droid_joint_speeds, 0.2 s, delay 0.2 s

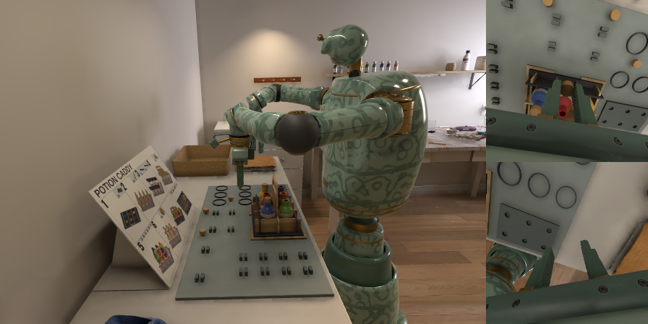R joints 106 53 -98 125 126 -104 69, 398 -211 183, -1 0 -100, 57 -82 -1, 42. L joints 97 34 -89 104 122 -109 105, 476 128 167, 2 0 -100, -1 -100 0, 19. Torso joints 306. Base. Camera 470 970 496, -1 -95 -30, -100 1 -3

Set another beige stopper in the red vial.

[0.00, 0.00, 0.00, 0.00, 0.00, 0.00, 0.01, 0.62, 0.03, 0.05, -0.08, 0.39, -0.06, 0.09, 0.30, 1.00, 0.000, 0.000, 0.000, 0.00]
